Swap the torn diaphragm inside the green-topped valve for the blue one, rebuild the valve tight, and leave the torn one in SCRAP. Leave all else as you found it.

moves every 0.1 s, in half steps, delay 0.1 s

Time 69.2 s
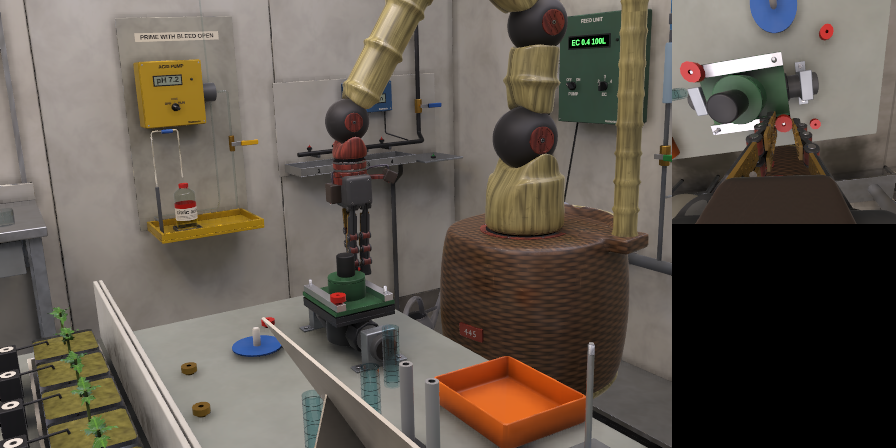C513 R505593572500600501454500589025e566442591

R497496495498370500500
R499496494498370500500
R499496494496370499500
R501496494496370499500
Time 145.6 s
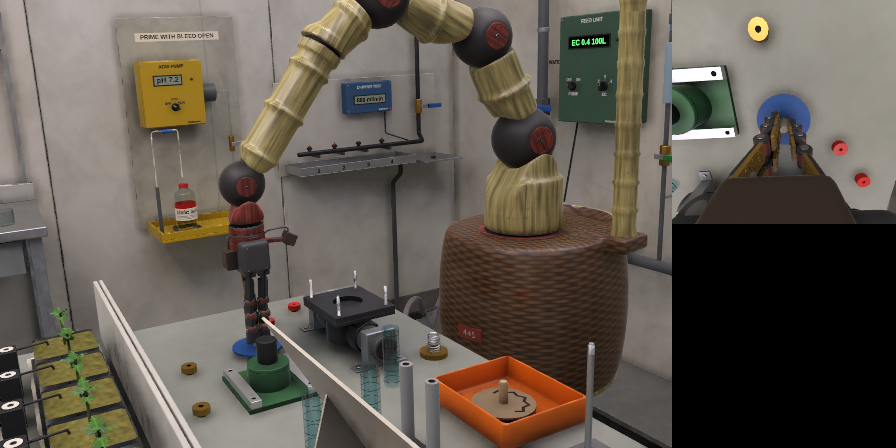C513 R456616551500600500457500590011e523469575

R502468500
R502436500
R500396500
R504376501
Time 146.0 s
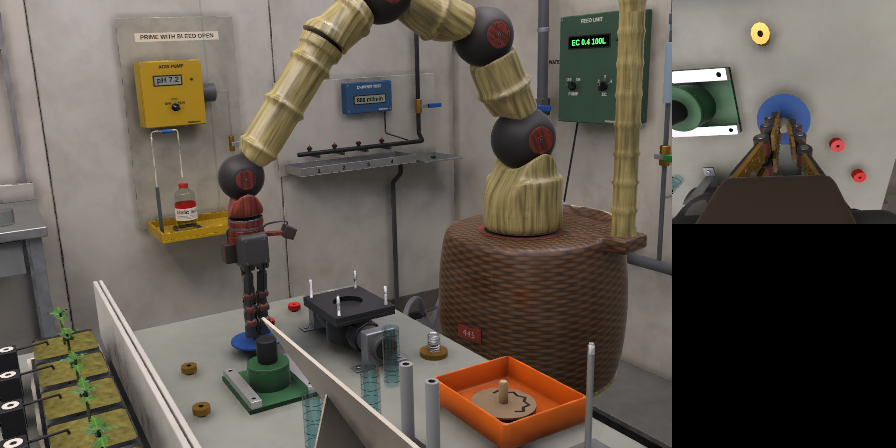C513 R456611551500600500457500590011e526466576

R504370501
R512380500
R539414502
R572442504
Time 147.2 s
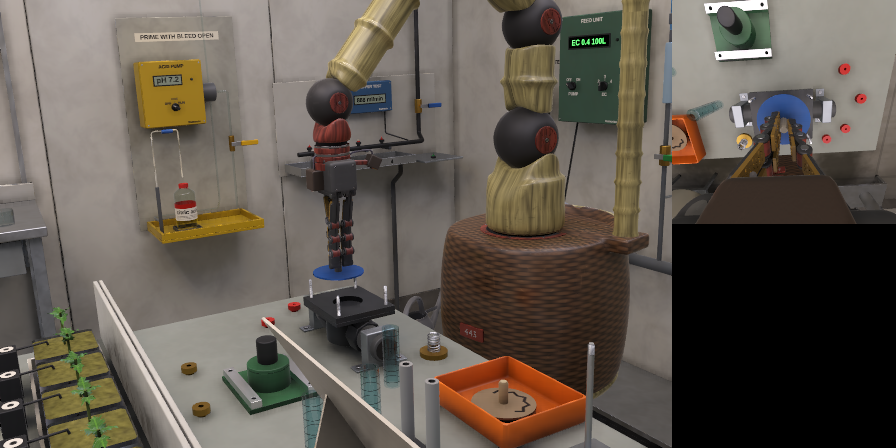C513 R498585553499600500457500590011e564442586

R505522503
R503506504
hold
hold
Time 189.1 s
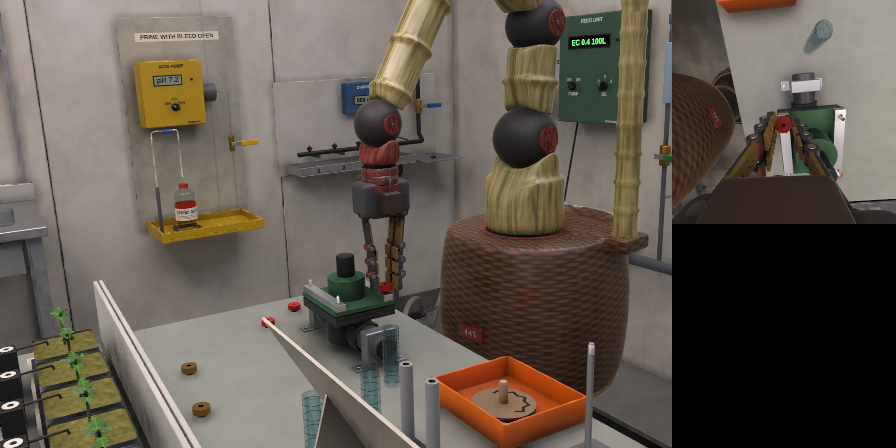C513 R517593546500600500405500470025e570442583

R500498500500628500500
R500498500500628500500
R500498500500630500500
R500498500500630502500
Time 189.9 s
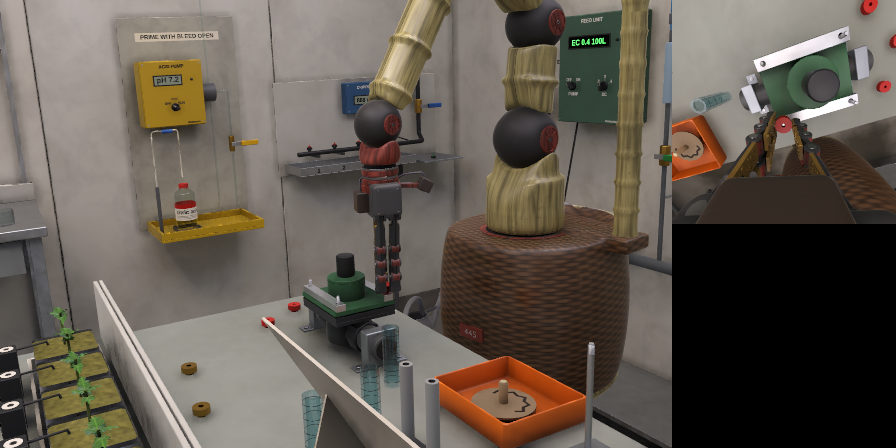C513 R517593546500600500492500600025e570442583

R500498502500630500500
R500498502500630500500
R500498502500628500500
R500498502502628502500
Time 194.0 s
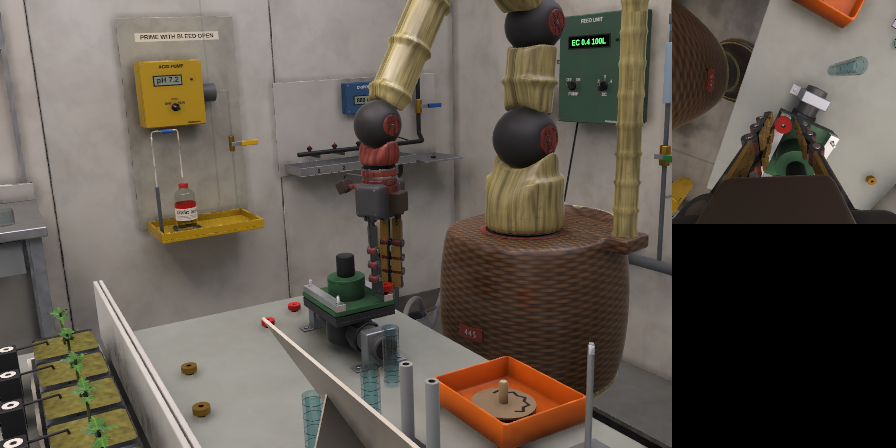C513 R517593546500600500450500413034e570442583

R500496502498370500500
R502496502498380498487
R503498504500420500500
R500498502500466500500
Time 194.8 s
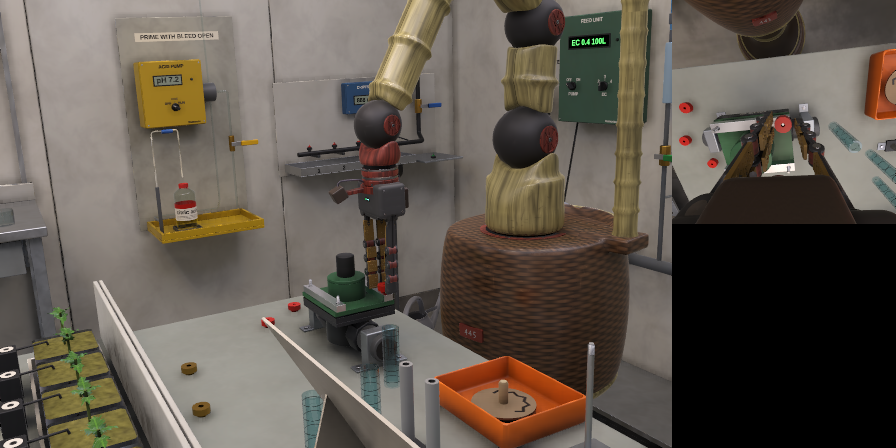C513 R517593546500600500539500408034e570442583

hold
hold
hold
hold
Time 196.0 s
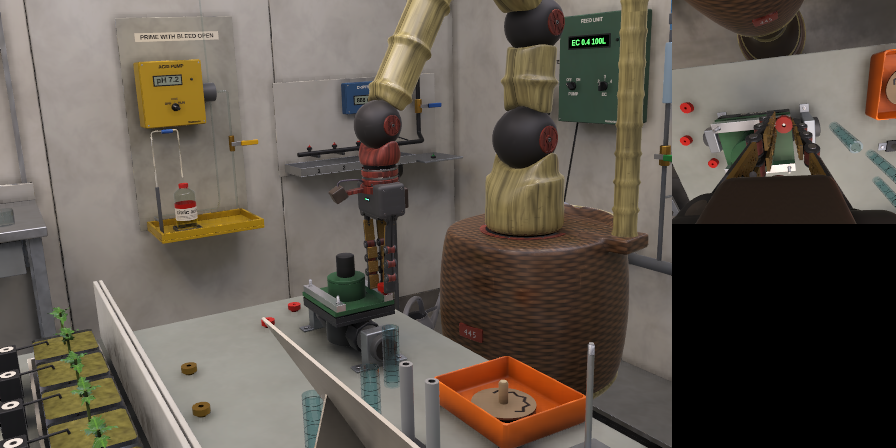C513 R517593546500600500539500408025e570441583

R500496500500600500500
R500496500500628500500
R500496500500630502500
R500496500500632502500
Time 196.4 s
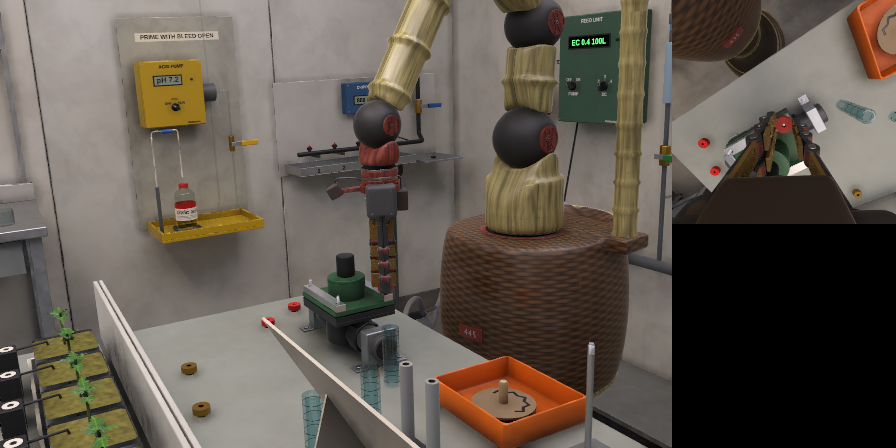C513 R517593546500600500486500401025e570442583

R500496500500632502500
R498496500500632500500
R498496500500630500500
R498496500500630502500
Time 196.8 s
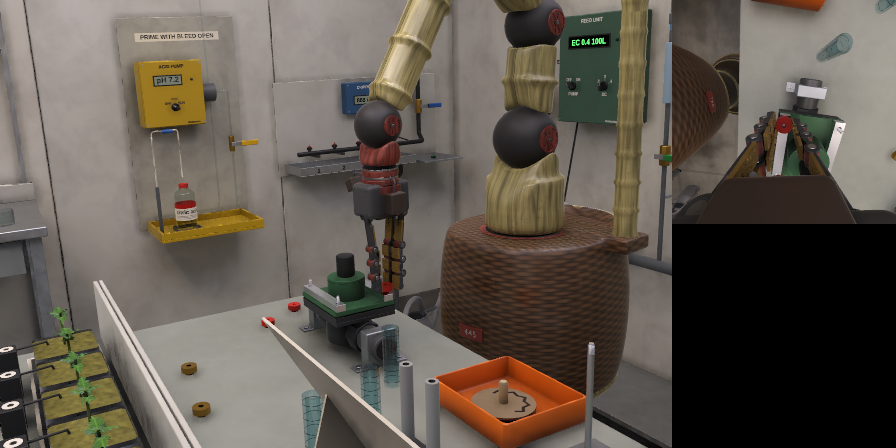C513 R517593546500600500420500440025e570442583

R498496500500630502500
R498496502500632502500
R498496502500632502500
R498496502500630502500
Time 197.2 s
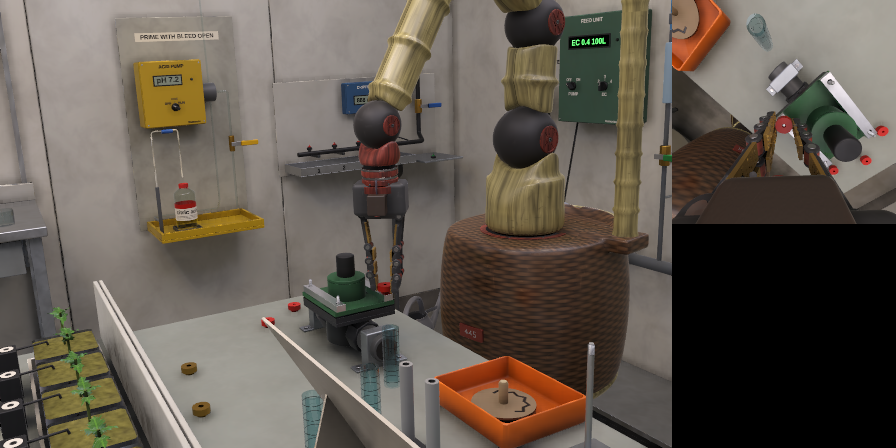C513 R517593546500600500406500535025e570442583

R498496502500630502500
R500496502500630502500
R500496502502630502500
R500498502502630502500
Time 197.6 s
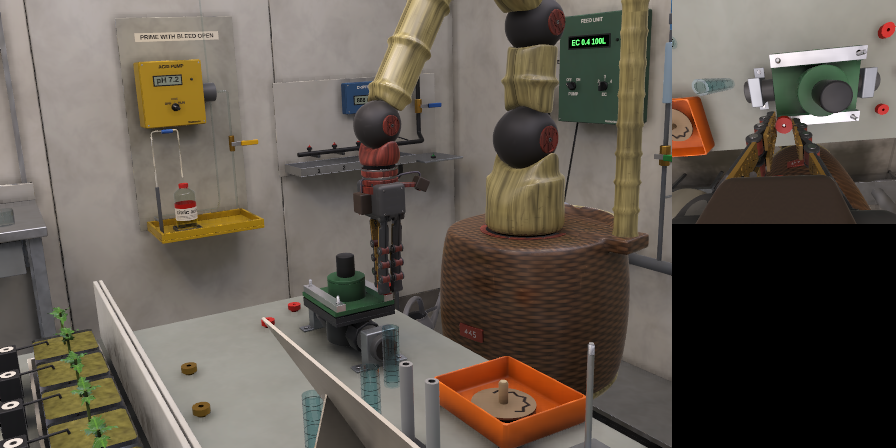C513 R517593546500600500470501595025e570442583

R500498502502630500500
R500498502500630500500
R500498502500630500500
R500498502502628502500
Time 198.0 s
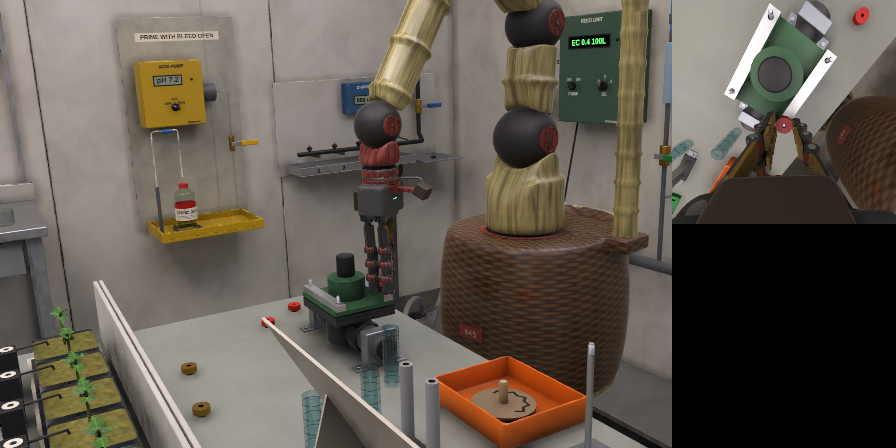C513 R517593546500600500556500583025e570442583

R500498502502628502500
R500498502502630500500
R500498502500630500500
R500498502500630502500
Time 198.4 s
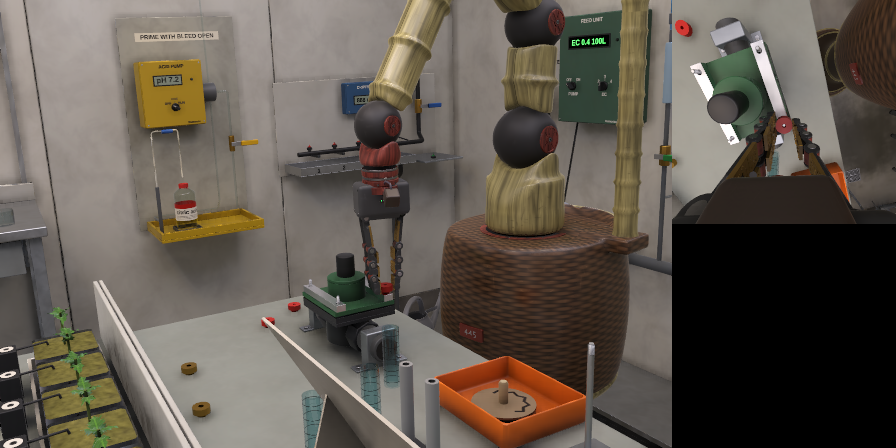C513 R517593546500600500600500508025e570442583

R500498500500622502512
R500498500500580502500
hold
R502498502500506500500
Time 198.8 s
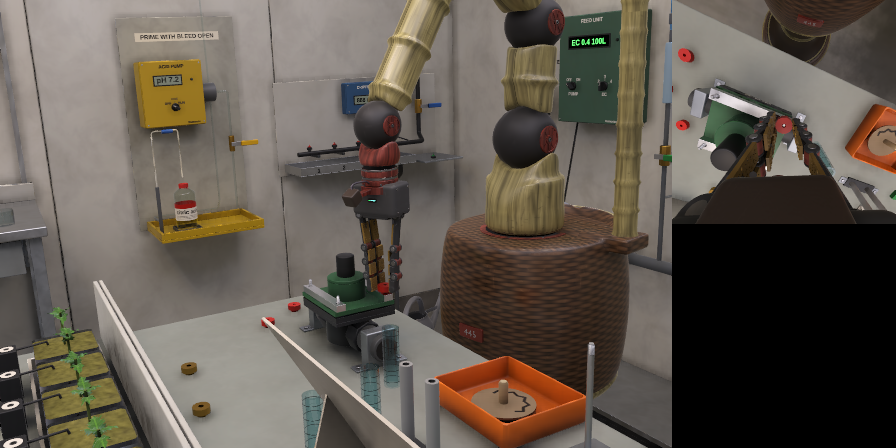C513 R517593546500600500577500436026e570442583

R503496504500500500500
hold
hold
R500498502
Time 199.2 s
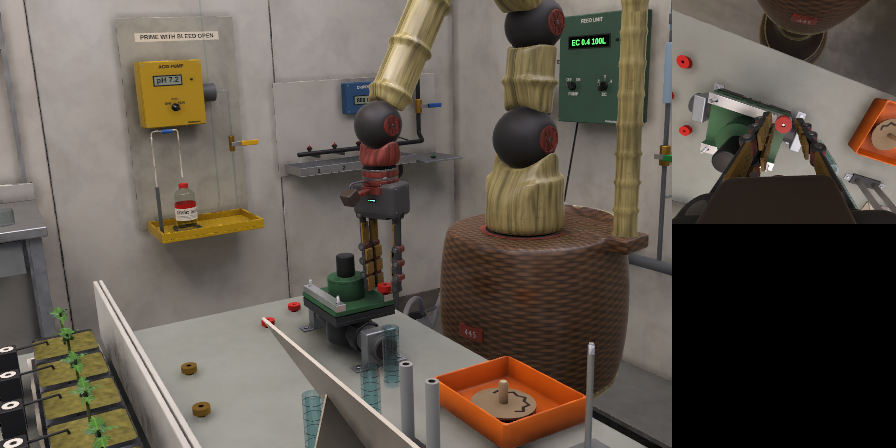C513 R517593546500600500575500434037e570441583

hold
hold
hold
R501480504
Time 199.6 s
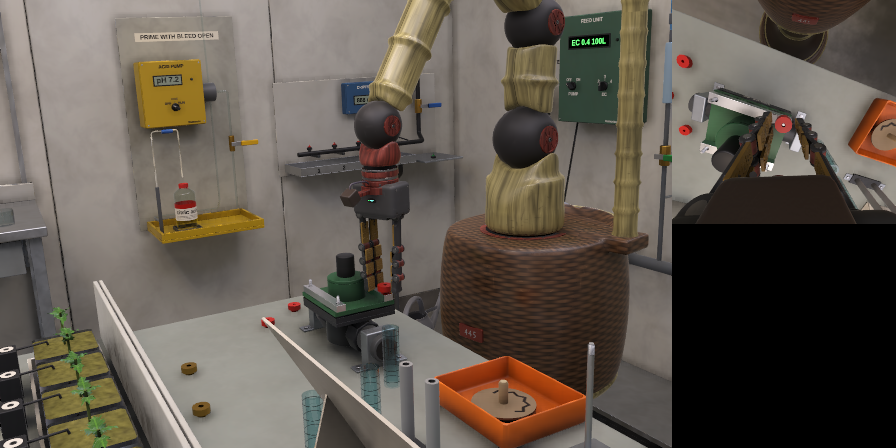C513 R517593546500600500575500434037e570442583

R501458504500496500504
R498430502500480500500
R495416505500462500507
R471414518500444500500
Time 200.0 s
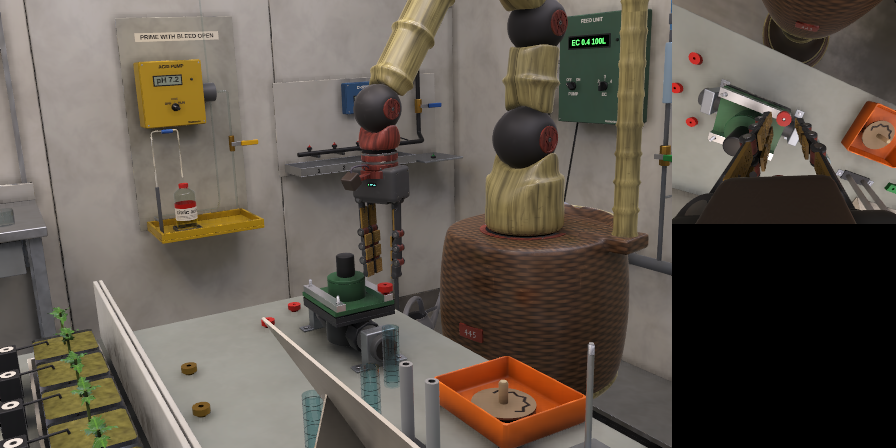C513 R517584546500600500581500441037e574439586

R442428536500434498500
R409458555500430498500
R389484565500432498500
R380500573500432500500
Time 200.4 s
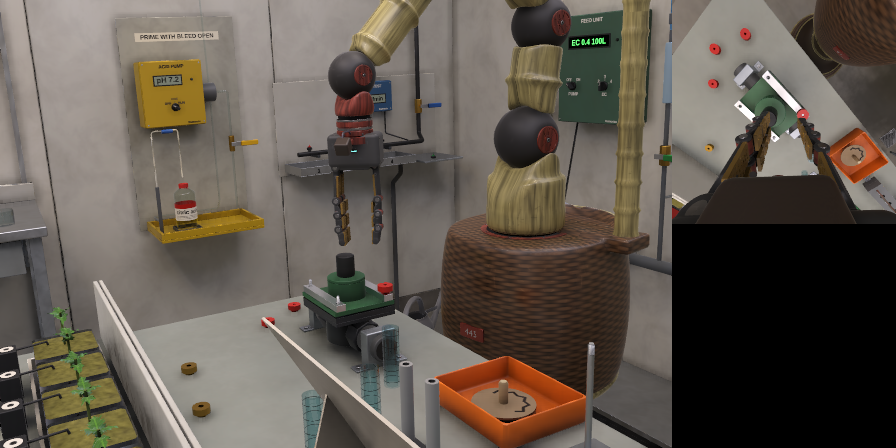C513 R504572554500600499598500482044e577436591

R376500574500430502500
R377498576500430502500
R381498575500430502500
R384504572500432502500
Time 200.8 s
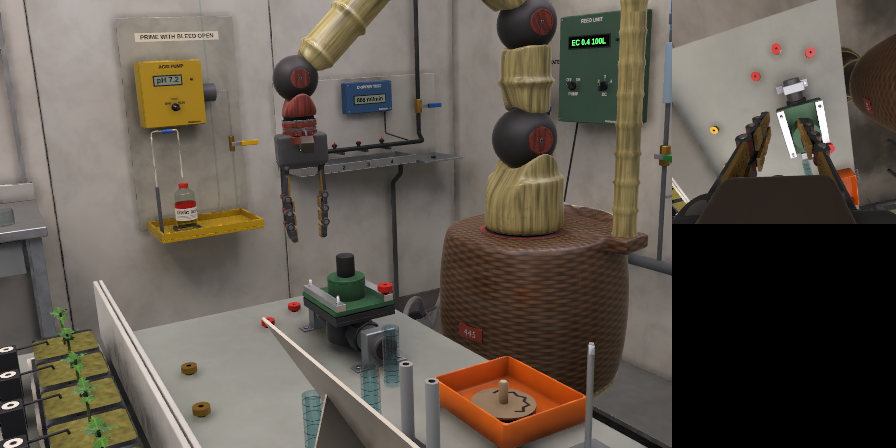C513 R480572568501600499596499529044e562439591

R395514566501432504500
R420546551501432504500
R449580533500430502500
R478614515502430502500
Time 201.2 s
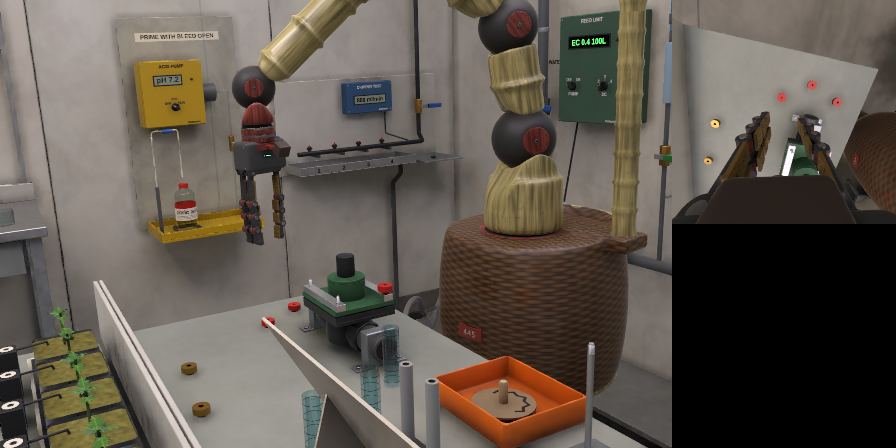C513 R461578580501600499572500570044e546446593

R495628503501432504500
R504632499501436504500
R504618499500442502500
R504588501500456502500
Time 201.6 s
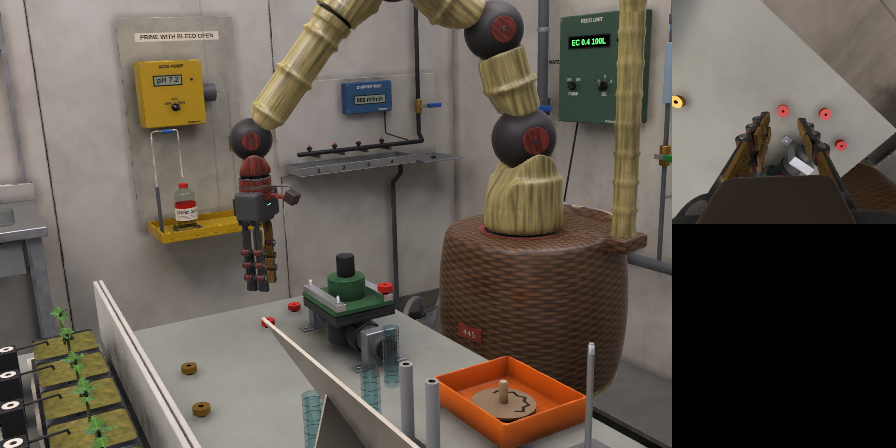C513 R459603582501600500533500594044e532457592

R506558501498472502500
R504524499498486502500
R504506499
hold
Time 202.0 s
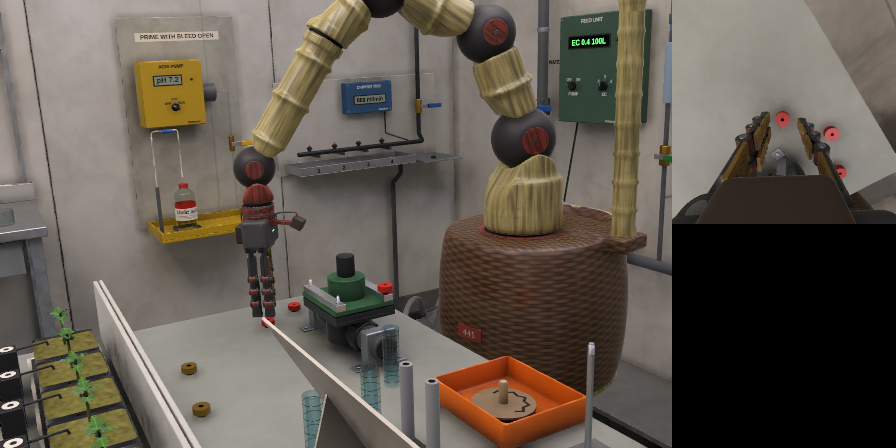C513 R459614582501600500516500599044e525464591

hold
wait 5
R504496497
hold
hold
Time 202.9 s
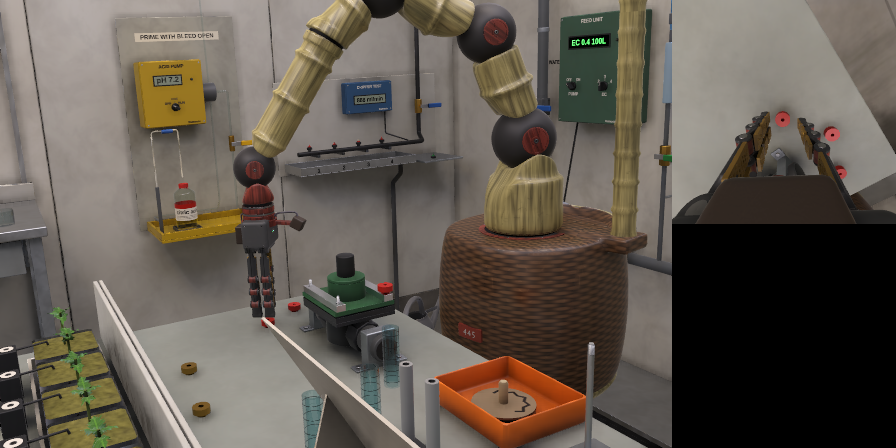C513 R459614581500600500516500599044e525464591

hold
R504512497
R504526497
R505534497
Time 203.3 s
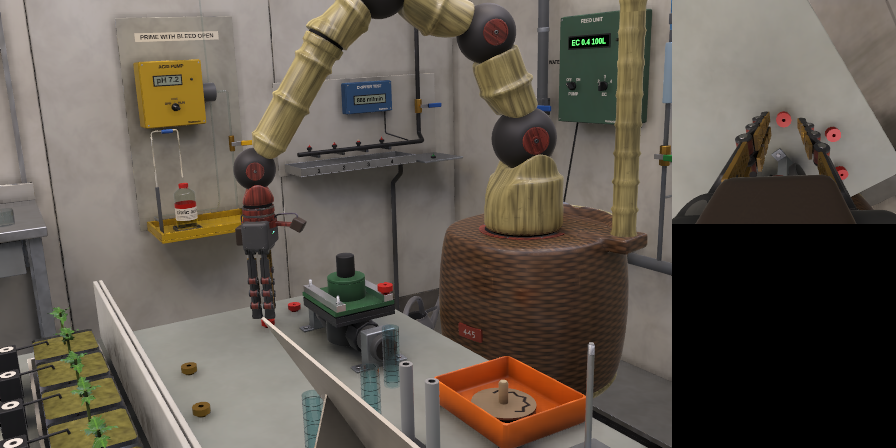C513 R459615581500600500516500599044e525464591

R502524498
R504512499
hold
hold
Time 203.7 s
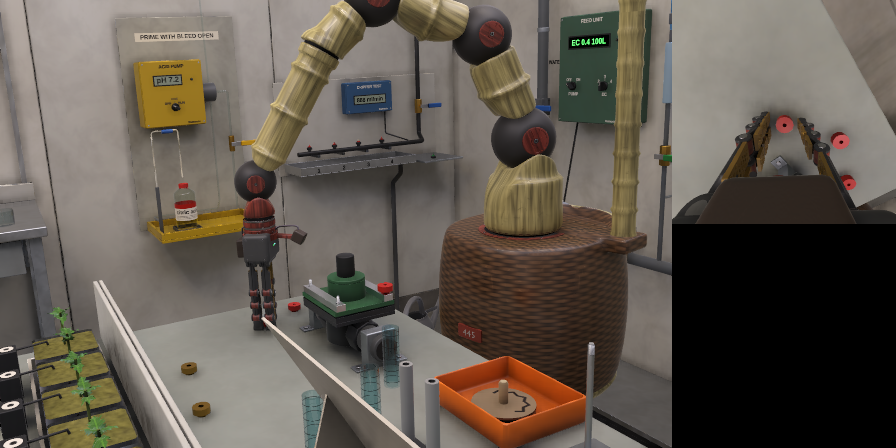C513 R459620581501600500516500599044e522468590

R502496500500500502477
hold
hold
hold
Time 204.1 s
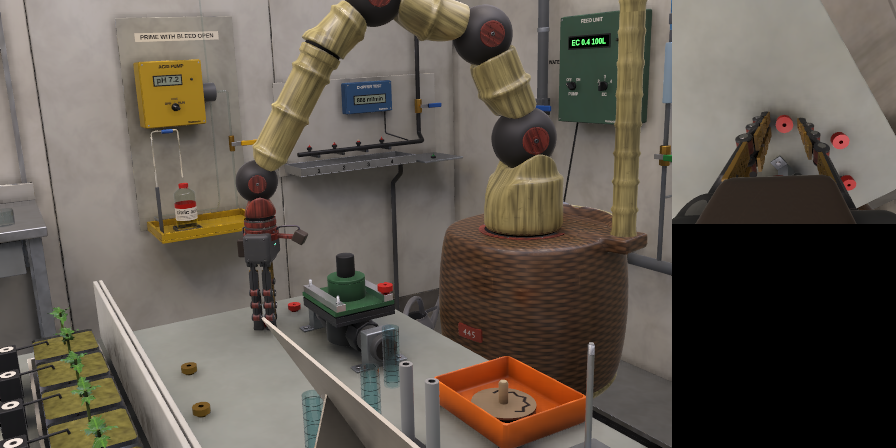C513 R459620581500600500516500599041e522468590

hold
hold
hold
hold
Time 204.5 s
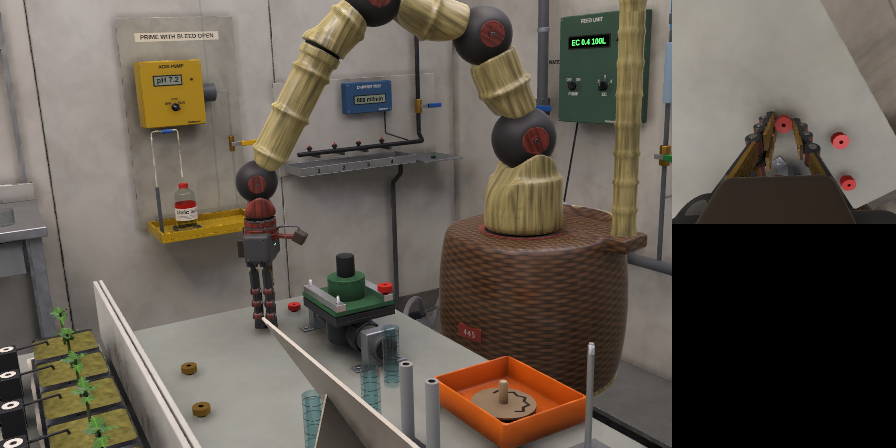C513 R459620581500600500516500599026e522468590

R502496500500500500493
R502496500500500500504
hold
hold
hold
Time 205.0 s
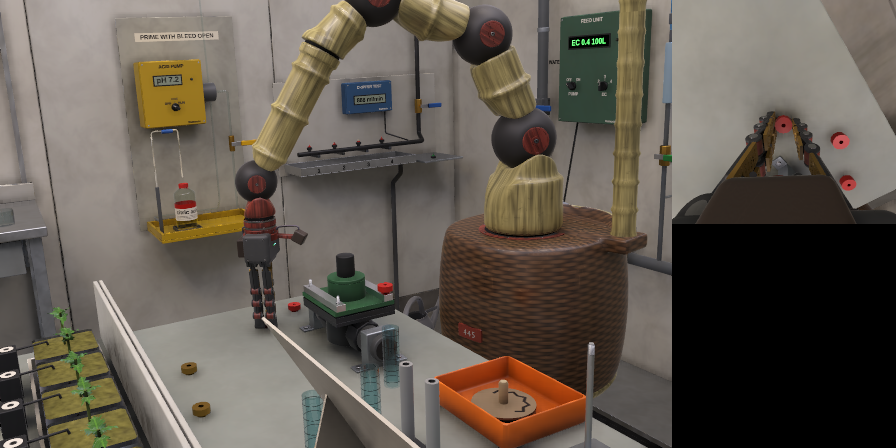C513 R459620581500600500516500599025e522468590

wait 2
R504484499
R502470500500494500500
R502442500500462500500
R502422500500426500500
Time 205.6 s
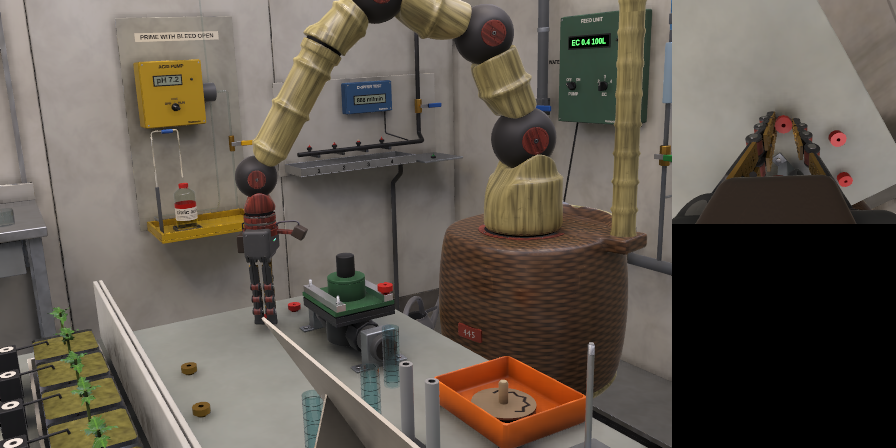C513 R459617581500600500513500599025e523466590

R502404500500402500500
R504400499500392498500
R502398500500390498500
R504402497500388498500
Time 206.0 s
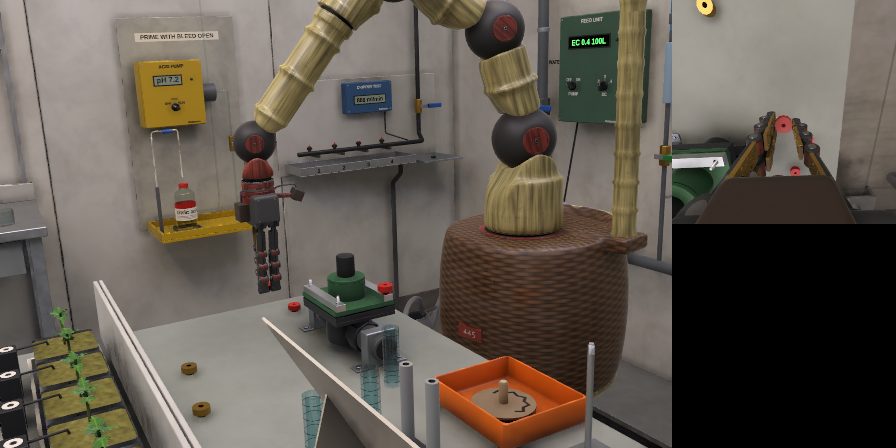C513 R459599581500600500447500585025e532457591

R514416489500388500500
R530434478500388500500
R551458461500388500500
R563476450500390498500
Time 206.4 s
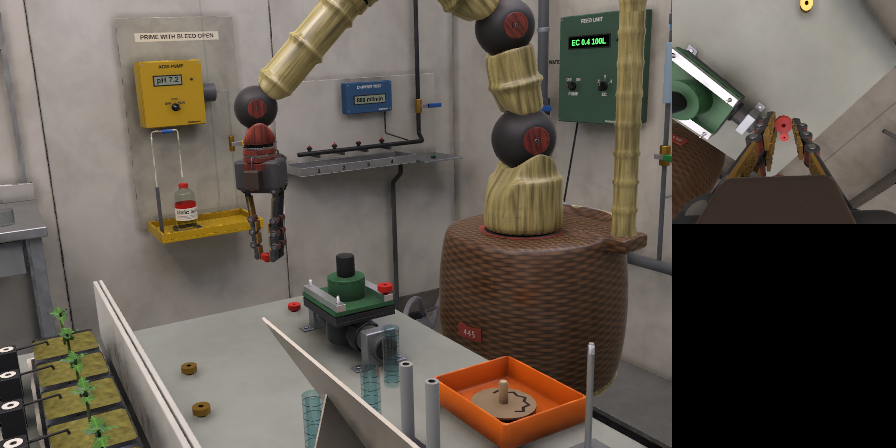C513 R462585579500600500406500533025e542449592

R574490442500390498500
R576496440498390498500
R570506445498392498500
R559518458498398498500
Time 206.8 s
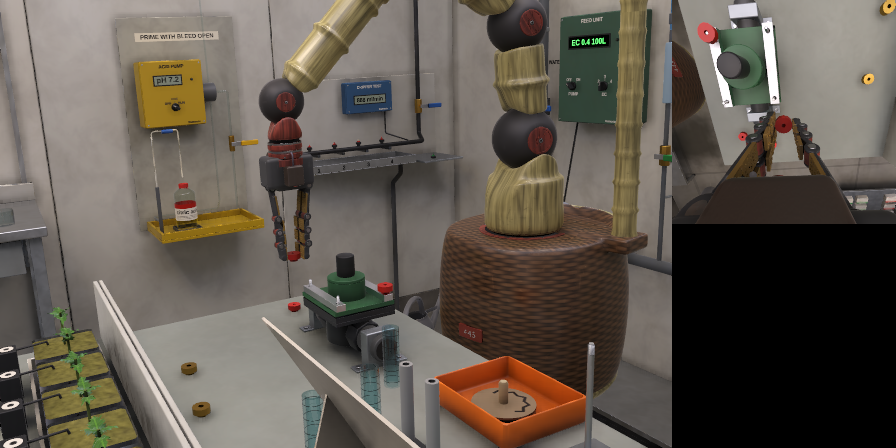C513 R477582566500600500414500450025e552445589

R536528474498418498500
R514530491498442498500
R504520499498470500500
R500506502500488500500
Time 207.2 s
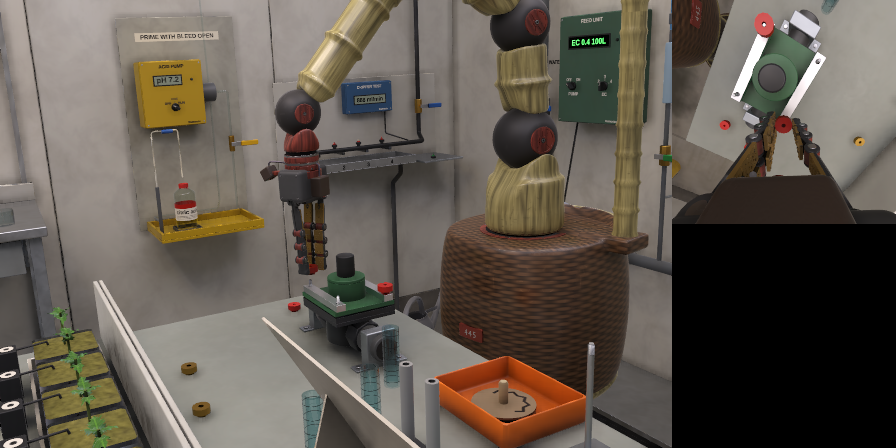C513 R483588561501600500450500413025e553445586

hold
R502496502500500500500
hold
hold
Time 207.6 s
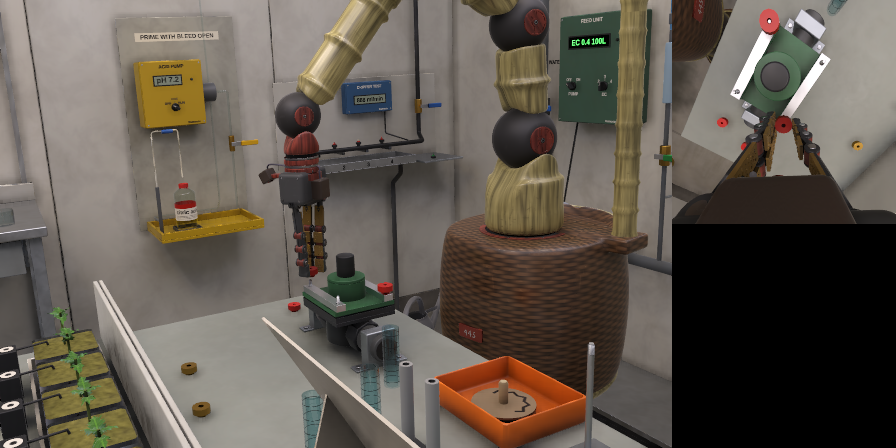C513 R483588561500600500452500412025e553445586

hold
hold
hold
R500496502
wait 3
R502498502500492500500
R501502504500476500500
R501506504500462500500
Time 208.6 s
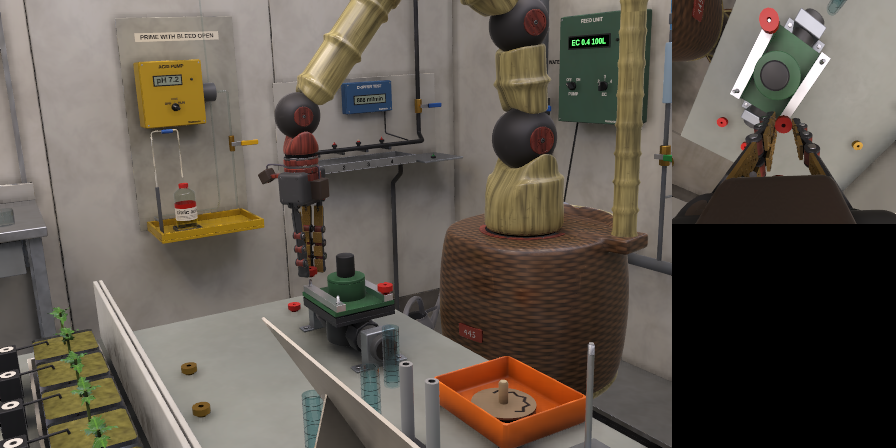C513 R482588561500600500453500412025e553445586

R500508502500458500500
R502508500498458500500
R502508500498458500500
R502510502498458500500
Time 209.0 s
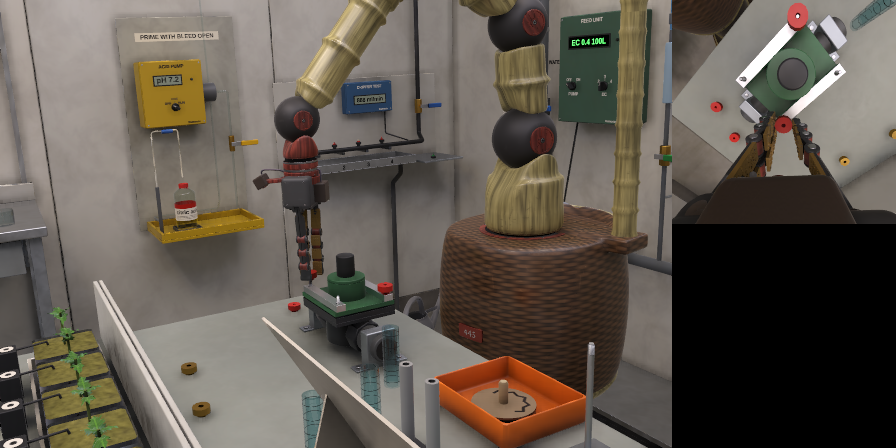C513 R482590561500600500479500402025e551446585

R502510502500458502500
R502508502500466502500
R502502500500482500500
hold
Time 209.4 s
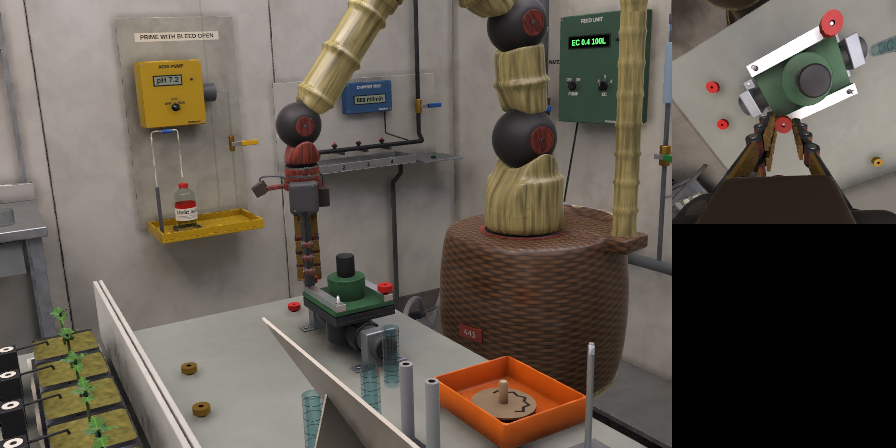C513 R482593561500600500507500400025e551447585

hold
R500498502500548500500
R500498502500598502500
R501498504500628502500
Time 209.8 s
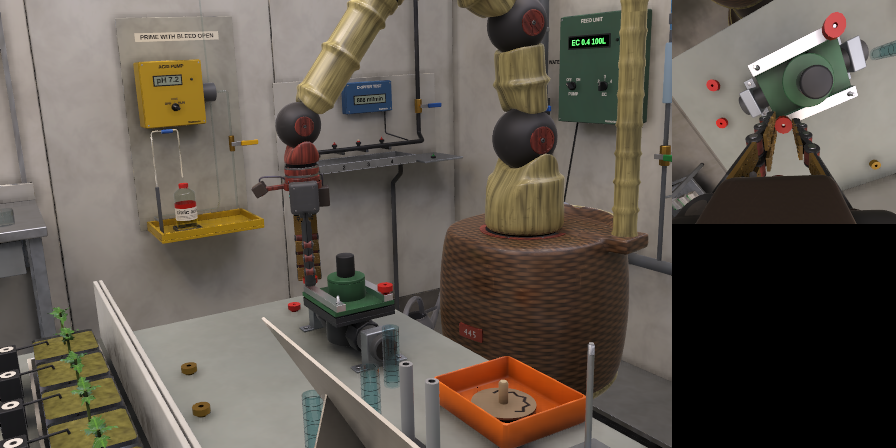C513 R482593561500600500500500400025e550447585

R501498504500630500500
R503498504500630500500
R503498504502628500500
R503498504502628500500
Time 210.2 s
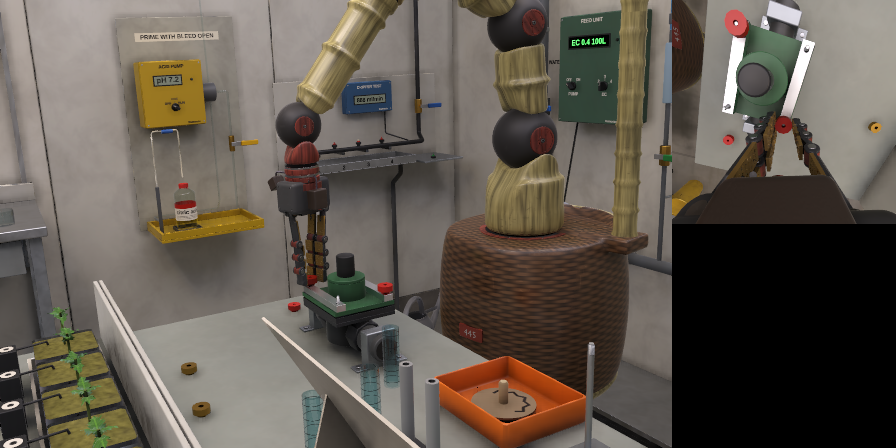C513 R482593561500600499422500437025e550447585

R505498503502630500500
R505498503500630500500
R507498503500628500500
R507498503500628500500
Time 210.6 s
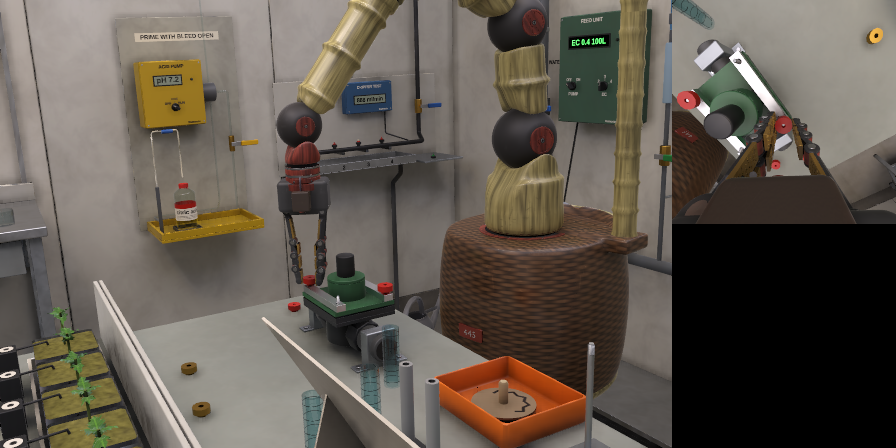C513 R483593562500600500402500521025e551447585

R507500503502628500500
R506500501502630500500
R506500501502630498500
R506500501500628498500
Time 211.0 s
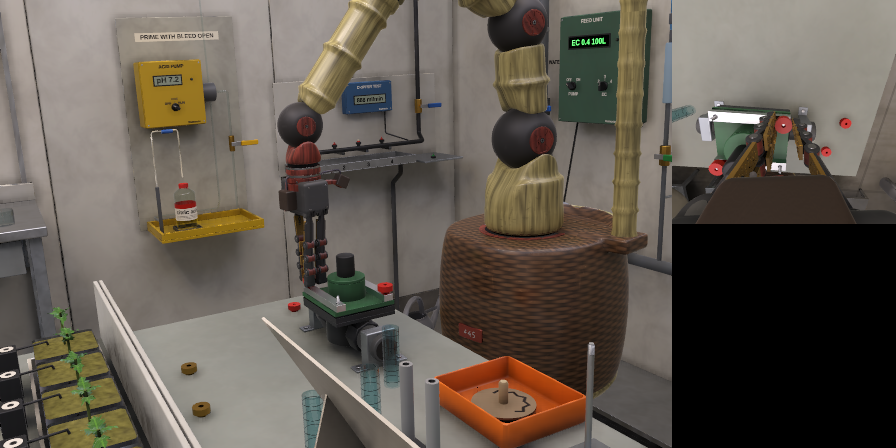C513 R483593562499600500455500589025e551447585

R506500499500628500500
R506500499502628500500
R506500499502630500500
R505500497500630500500
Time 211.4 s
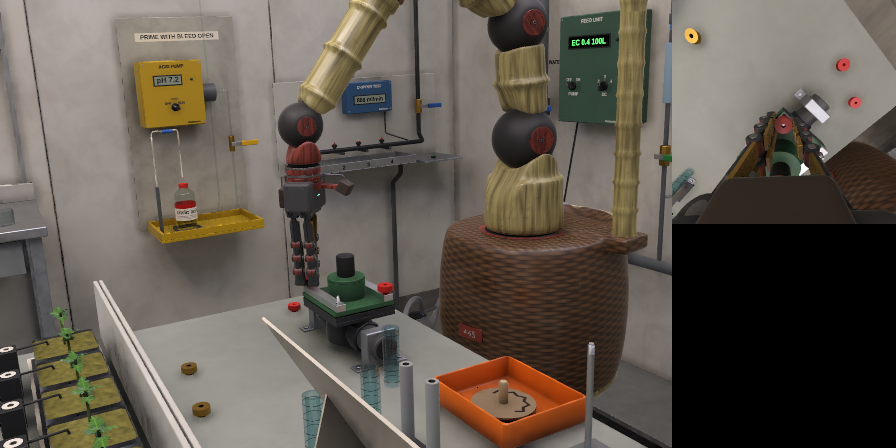C513 R483593562499600500531500595025e551447585

R505500497500628500500
R504500497500628500500
R504500497500628500500
R504500497500628500500
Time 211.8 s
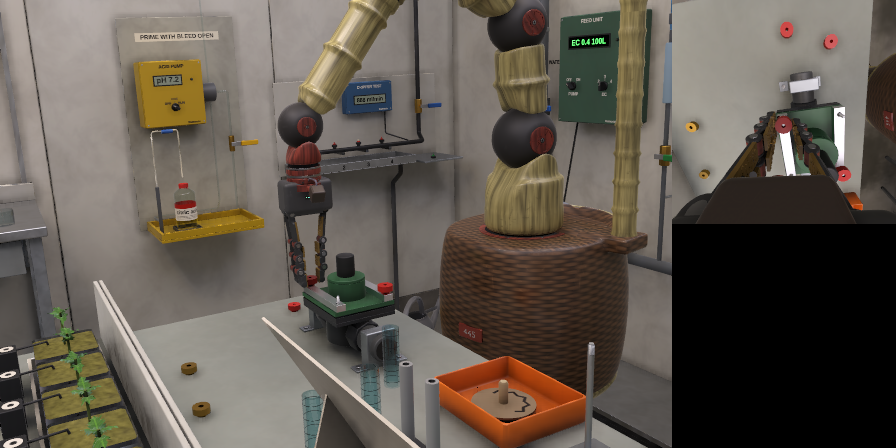C513 R483593561500600500597500525025e551447585

R502500498500628500500
R502500500500630500500
R502500500500622500510
R502500500500580500509
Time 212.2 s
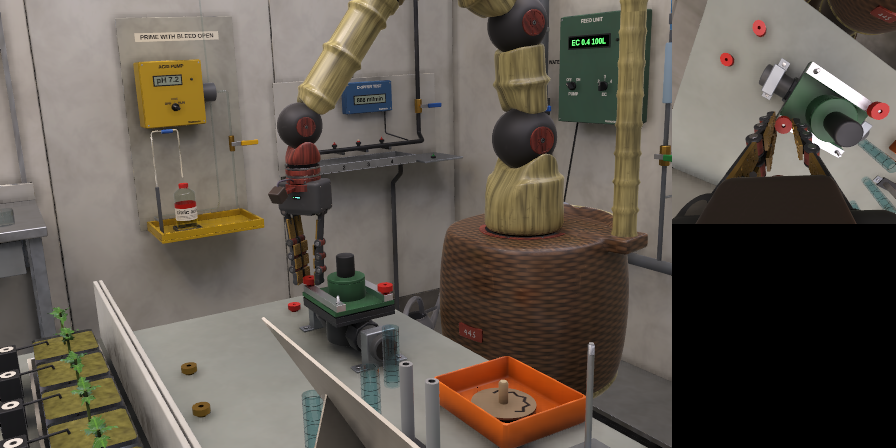C513 R483593561500600500580500440025e551447585

hold
hold
hold
R502496500500500500500
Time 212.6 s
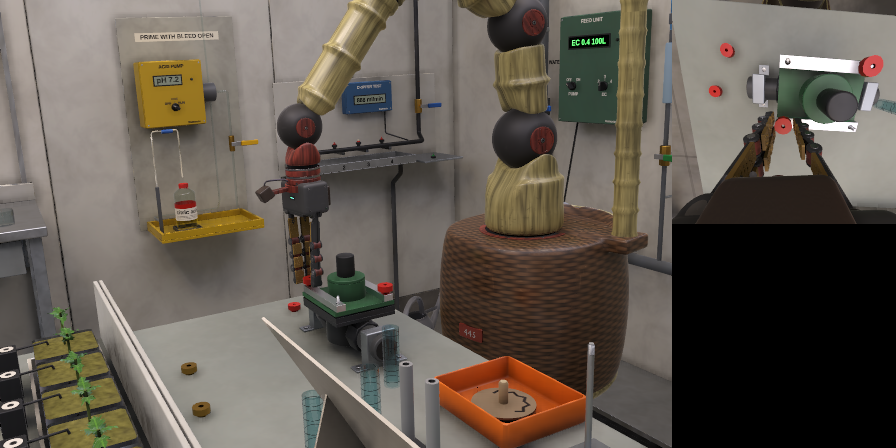C513 R483593561500600500555500416033e550447585

hold
R502496502
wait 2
R502496502500450500500
R502496502500400500500
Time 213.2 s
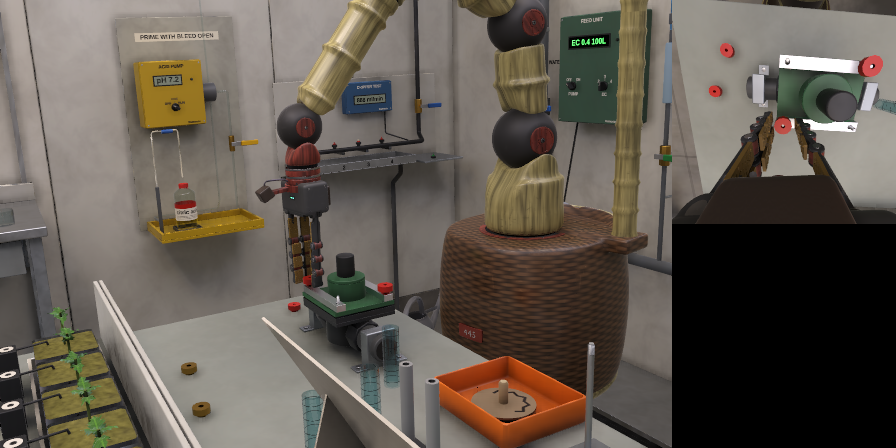C513 R483593561500600500556500417034e550447585

R502496502500372500500
R502496502498372500500
R502496502498370500500
R502496502500370500500
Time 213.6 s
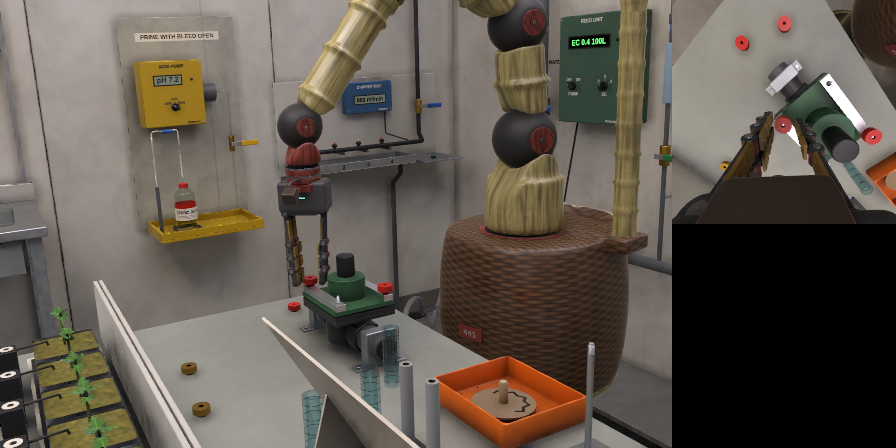C513 R483593561500600500599500488034e551447585

R502498502500370500500
R500498502500372498500
R500498502500372498500
R500496502498370500500
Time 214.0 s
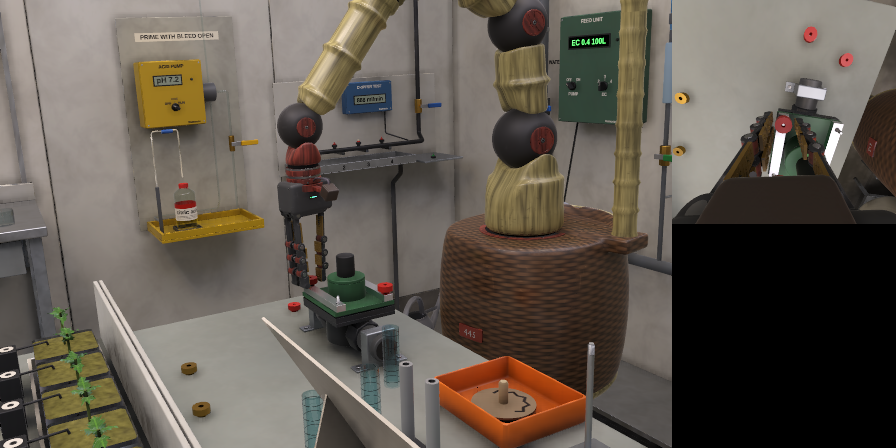C513 R483593561500600500571500570034e551447585

R502496502498370500500
R503496504498370500500
R502496502500370500500
R500496502500372500500
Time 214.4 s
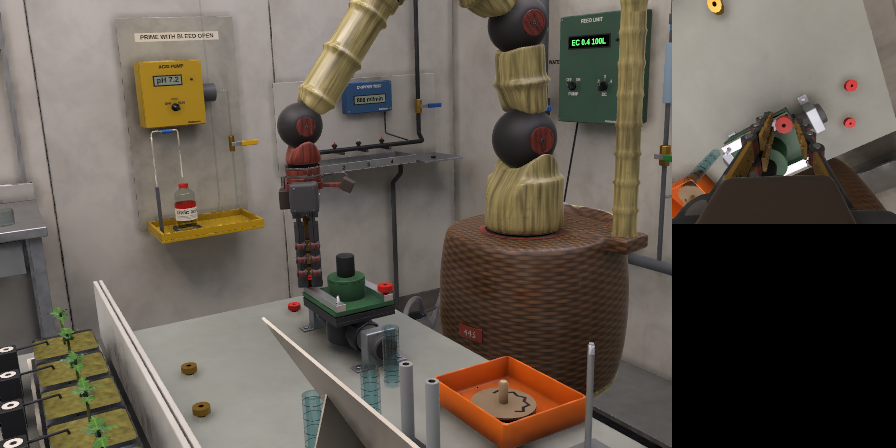C513 R483593562500600500489500599034e551447585

R500496500500372500500
R500498500500370500500
R502498500500370500500
R502496502498370500500
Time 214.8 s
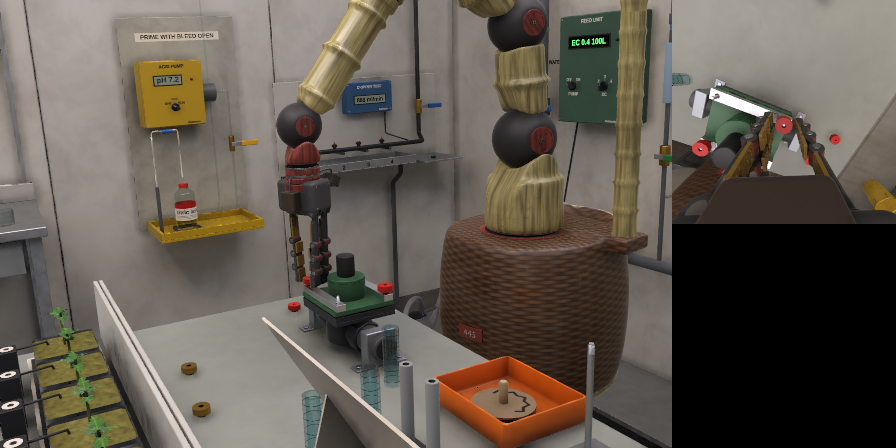C513 R483593561500600500422500562034e551447585

R502496502498372498500
R502496502500380500487
R502498500500420500500
R502496500500466500500
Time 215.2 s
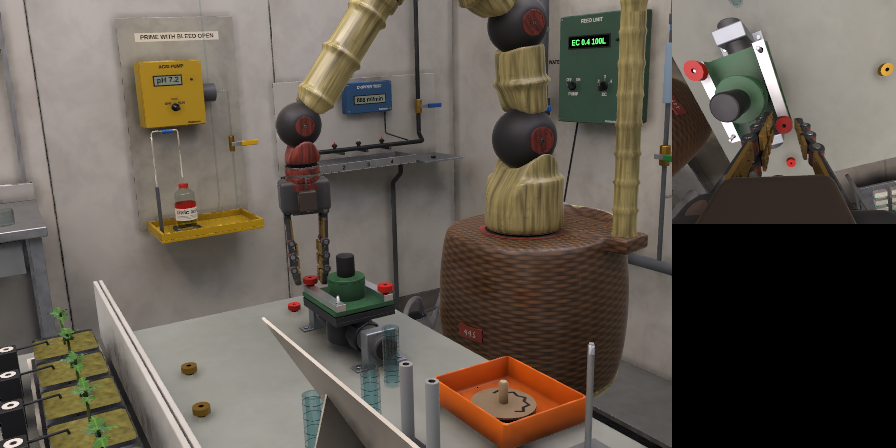C513 R483593562500600500402500480034e550447585

hold
R502496502
hold
hold
